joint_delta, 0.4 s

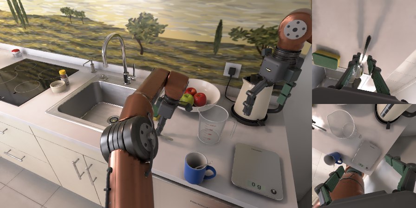R joints 157 86 -114 88 -55 111 -150, 484 -325 265, 0 0 -100, 0 -100 0, 138. L joints 135 19 -126 45 -45 81 -93, 731 -45 48, 17 20 -97, -74 67 0, 27. Torso joints 215. Camera 138 199 665, 75 -29 -59, -37 -93 -1

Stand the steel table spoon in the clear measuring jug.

L486498500516490477513501
